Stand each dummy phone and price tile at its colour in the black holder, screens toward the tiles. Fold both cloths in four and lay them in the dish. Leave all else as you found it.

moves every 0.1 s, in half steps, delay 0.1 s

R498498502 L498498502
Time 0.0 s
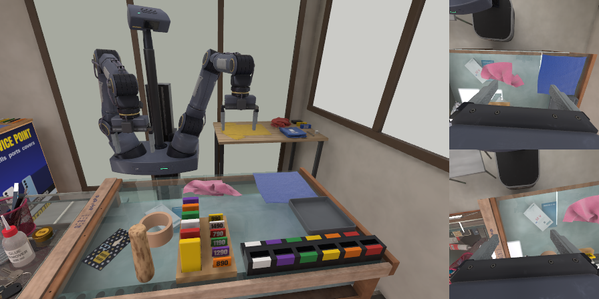C523 R419579423500600500600500508110e376504486 L513563444500600500600500508110e485503518

R496498503
R492498503 B501502500
R488498502 B501504500
R486500502 B502506500
R483500505 B502508500
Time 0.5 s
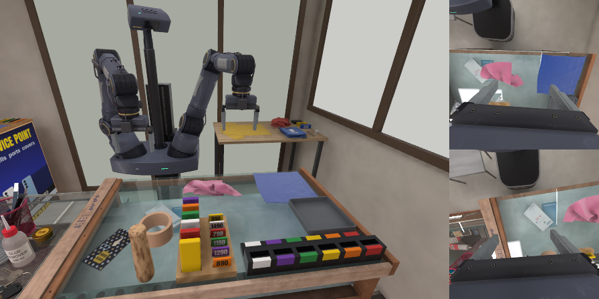C523 R419579423500600500600500508110e376504486 L514563444500600500600500508110e486503518

R479498506 B502510500
R475498507 B503511500
R473498507 B503512500
R468500506 L496498501 B504513500
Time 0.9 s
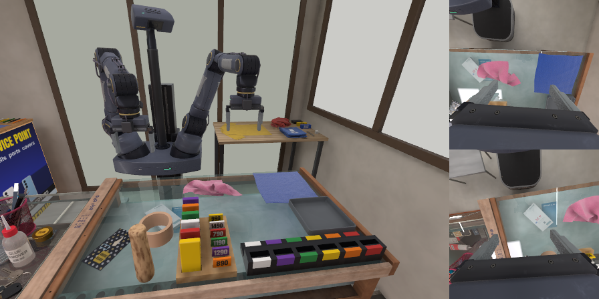C523 R419579423500600500600500508110e377503487 L519563444500600500600500508110e490503517

R467500508 B504515500
R467498508 B504515500
R467498508 B504516500
R465498508 B504516500
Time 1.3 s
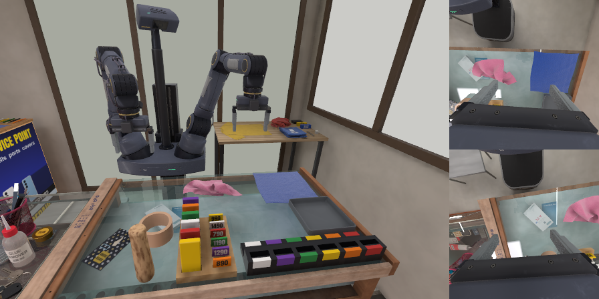C523 R419579423500600500600500508110e379501488 L525563442500600500600500508110e496503516

R465498508 B504516500
R467500508 B504515500
R465498508 B505516500
R468498506 B504515500
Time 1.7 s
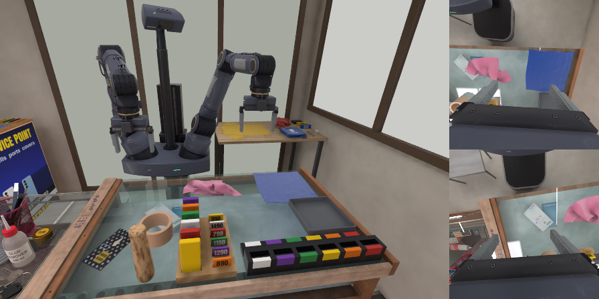C523 R419579423500600500600500508110e380500488 L532563441500600500600500508110e503503514

R470498505 B504514500
R473500507 B503512500
R475500507 B503511500
R479498506 B502509500
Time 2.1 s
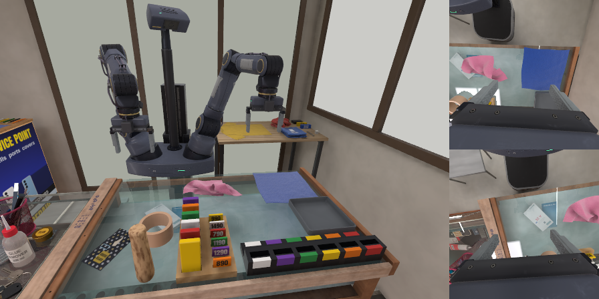C523 R419579423500600500600500508110e382499489 L537563440500600500600500508110e509503513

R483498505 B502508500
R487498504 B502506500
R491500504 B501504500
R494500503
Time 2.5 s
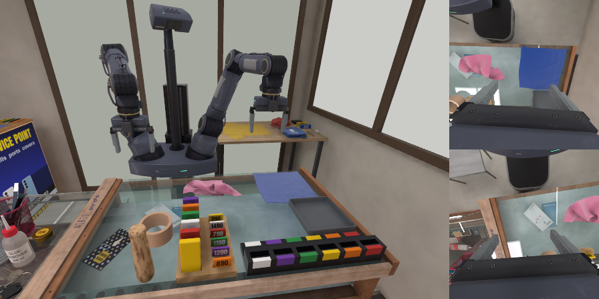C523 R419579423500600500600500508110e383499489 L541563439500600500600500508110e512503513

hold
R494498503 B501501500
R494498501 B501502500
R492500501 B501503500
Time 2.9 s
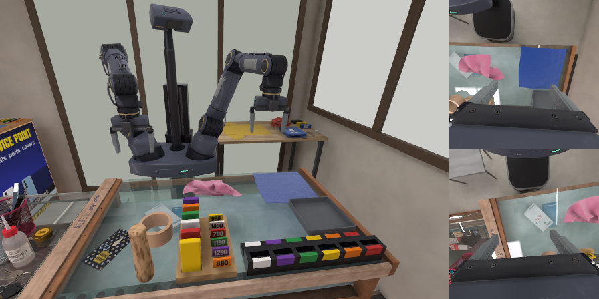C523 R419579423500600500600500508110e383499489 L541563439500600500600500508110e513503513

R491500504 B501504500
R489498504 B501505500
R489498504 B501506500
R487498504 B502506500
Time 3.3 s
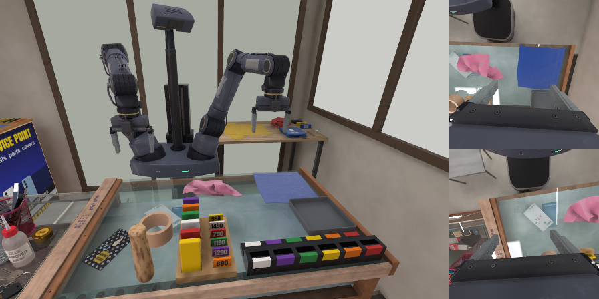C523 R419579423500600500600500508110e384499490 L543563439500600500600500508110e515503512

R483498505 B502507500
R480500504 B502508500
R481500505 B502509500
R481498505 B502509500
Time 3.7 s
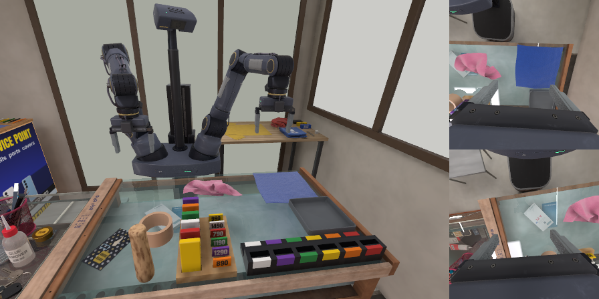C523 R419579423500600500600500508110e384499490 L546563438500600500600500508110e518503512

R481498505 B503509500
R479500506 B503509500
R477500506 B503510500
R477498506 B502511500
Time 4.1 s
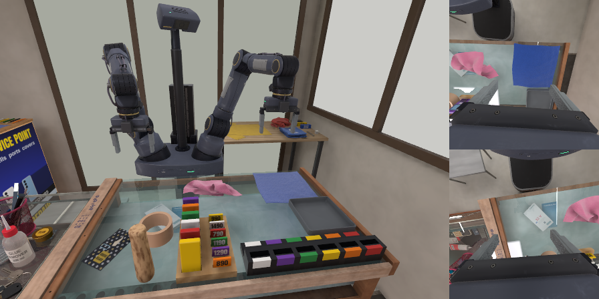C523 R419579423500600500600500508110e385498490 L550563437500600500600500508110e521503511

R477498506 B503511500
R477498506 B503511500
R476500504 B503511500
R477500506 B503511500
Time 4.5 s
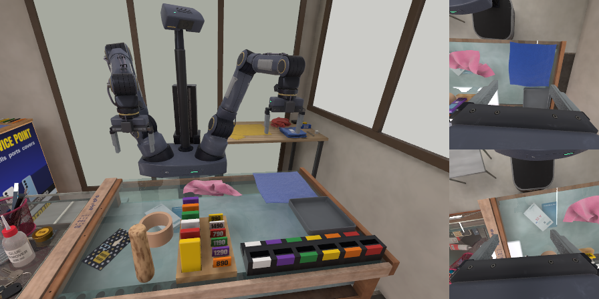C523 R419579423500600500600500508110e387498491 L555563437500600500600500508110e526503510

R477498506 B503510500
R477498506 B503510500
R477500506 B502510500
R479500506 B502510500
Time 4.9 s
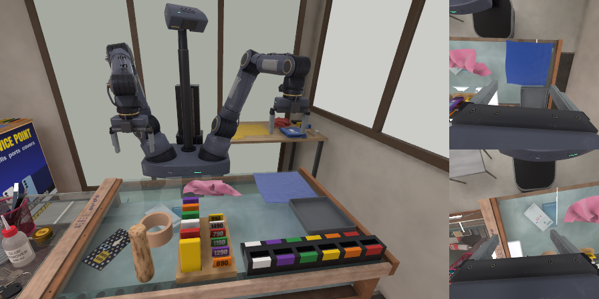C523 R419579423500600500600500508110e388498492 L559563436500600500600500508110e531503509

R481498505 B502509500
R481498505 B503509500
R483500505 B503508500
R485500505 B502508500
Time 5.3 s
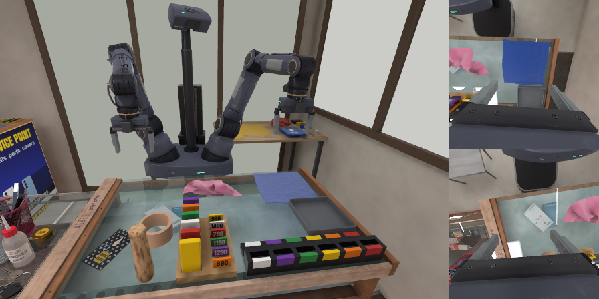C523 R419579423500600500600500508110e389499493 L563563435500600500600500508110e535503508

R485498505 B501507500
R487498504 B501506500
R489498504 B502505500
R490500502 B502504500
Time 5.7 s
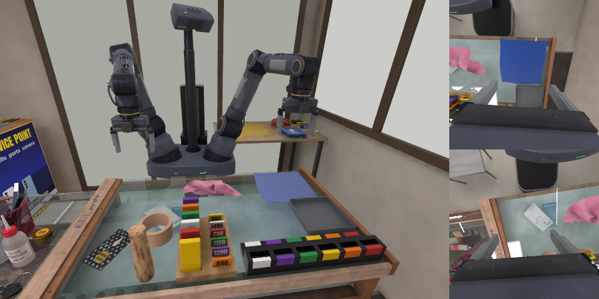C523 R419579423500600500600500508110e391499493 L566563435500600500600500508110e538503508

R492500501 B501503500
R492498503
B500501500
hold
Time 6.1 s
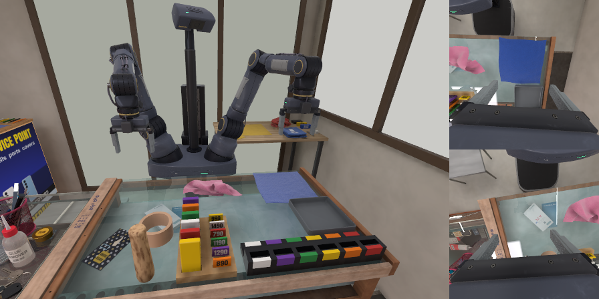C523 R419579423500600500600500508110e391499493 L567563434500600500600500508110e539503508

hold
hold
R498500502
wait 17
L496500501498500500460
L484506489494500499500
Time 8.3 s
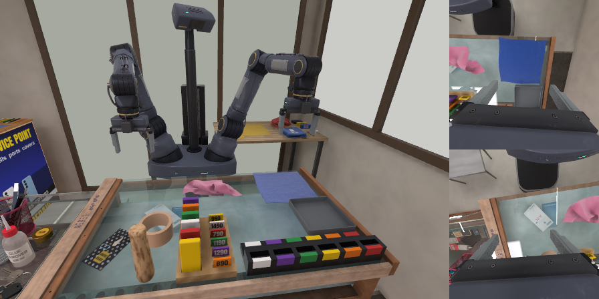C523 R419579423500600500600500508110e391499493 L567563434500600500600500508110e539503508

L471512475486498499500
L452522458477498496500
L438528448471498495500
L431530441467498496500
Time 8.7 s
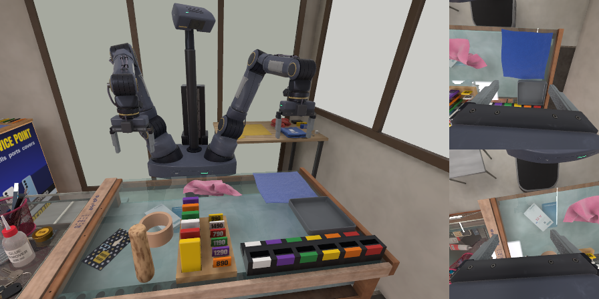C523 R419579423500600500600500508110e391499493 L561566429501600491600500509099e538502509

L433530441465496498500
L432530439465496498500
L432528439465498496500
L430530437465498496500
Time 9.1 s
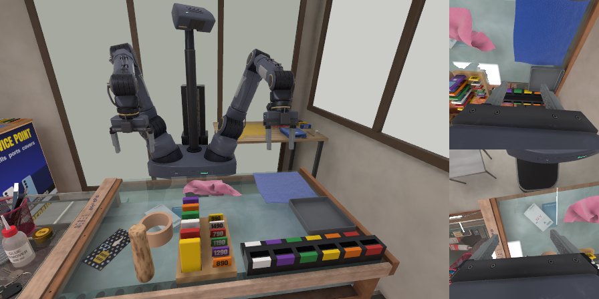C523 R419579423500600500600500508110e391499493 L547573416504595468599500511070e537502512

L435528443467496496500
L445522453473498497500
L460514467479500498500
L479506483
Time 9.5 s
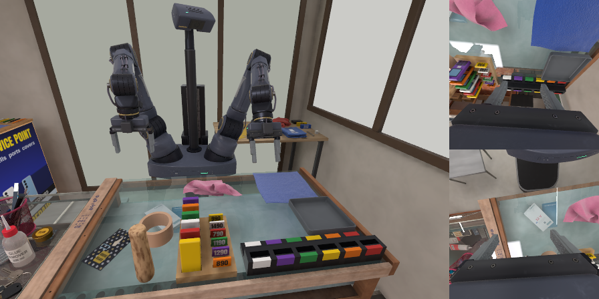C523 R419579423500600500600500508110e391499493 L534579404507585447599500513070e538502508

L491502495
hold
hold
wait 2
L501498504
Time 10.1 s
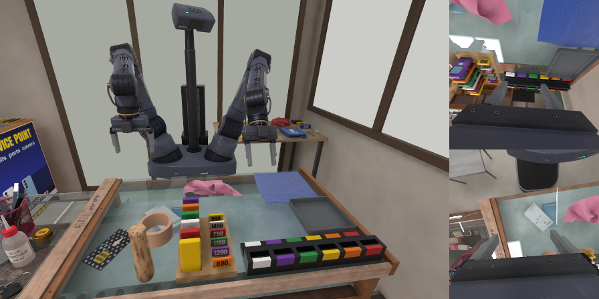C523 R419579423500600500600500508110e391499493 L531580402508582444599500513070e538502507

hold
L499498504
hold
hold
L483500497498500500494
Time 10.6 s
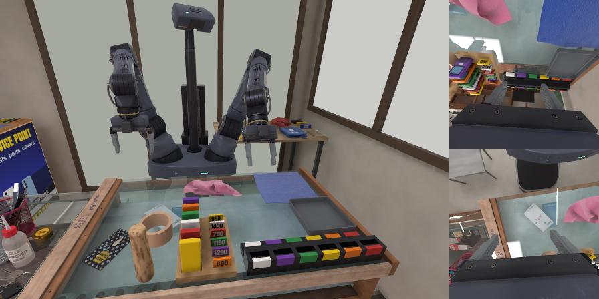C523 R419579423500600500600500508110e391499493 L531580402508582444599500513070e538502507

L466502490
L444506482
L431508476
L422512475
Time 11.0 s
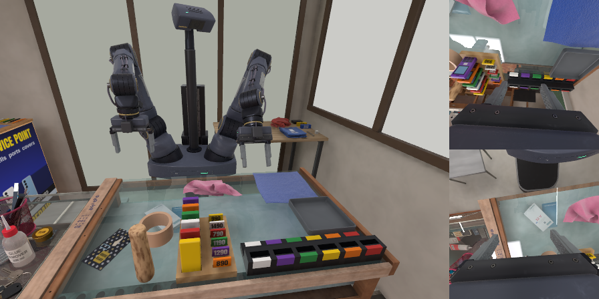C523 R419579423500600500600500508110e391499493 L525580400507582443599500513070e538502504

L423510477500500500500
L423510477
L422510475
L424510475
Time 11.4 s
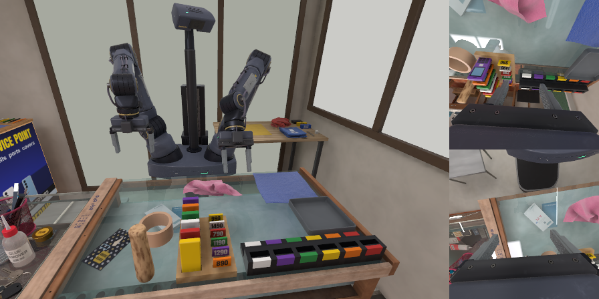C523 R419579423500600500600500508110e391499493 L509583395508582443599500513064e535503493

L422510473
L424510475
L425510477
L422510475
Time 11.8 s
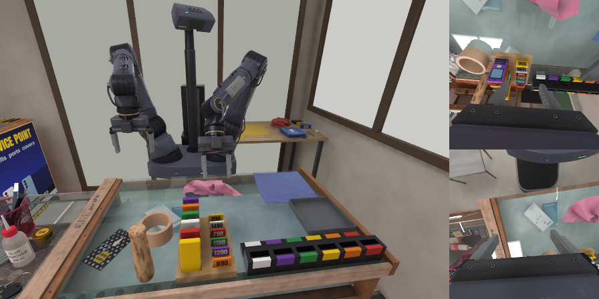C523 R419579423500600500600500508110e391499493 L493586389508582443599500513064e528505481

L427510476
L440508480
L457506487
L477502494
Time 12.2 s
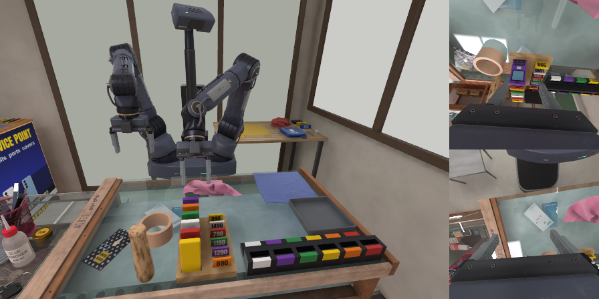C523 R419579423500600500600500508110e391499493 L477588384508582443599500514064e519508472

hold
hold
hold
hold
hold
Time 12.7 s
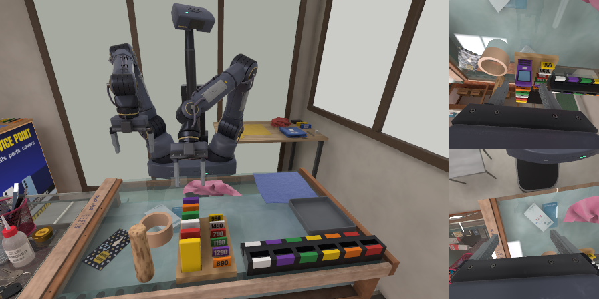C523 R419579423500600500600500508110e391499493 L474588383508582443599500513064e517508470

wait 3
L501504496500500500494
L502512487
L504522479
L506528475
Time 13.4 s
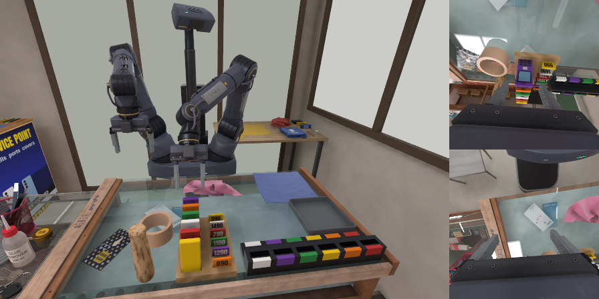C523 R419579423500600500600500508110e391499493 L475591380508582443599500513058e517510467

L505532473e496522468
L505530473e498522468
L504524479
L503516485
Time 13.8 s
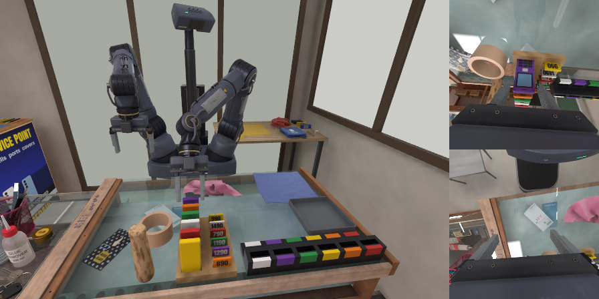C523 R419579423500600500600500508110e391499493 L476597375508582443599500513058e516513463

L501508494
hold
L500498502
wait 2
L500498502500500500495
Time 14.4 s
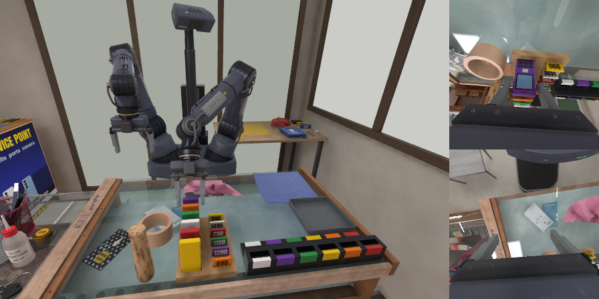C523 R419579423500600500600500508110e391499493 L476599373508582443599500513058e515514460

hold
hold
hold
L500498502500500500495
hold
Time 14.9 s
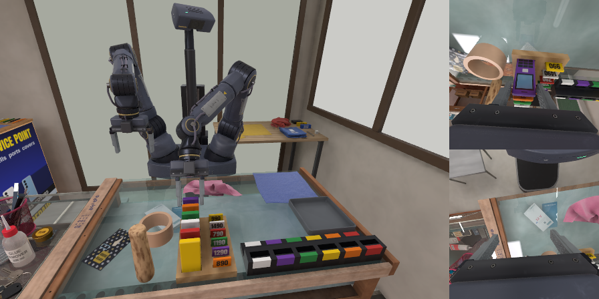C523 R419579423500600500600500508110e391499493 L476599373508582443599500513048e515514460

L500498502500500500495
hold
L500498502500500500495
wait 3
L500492502
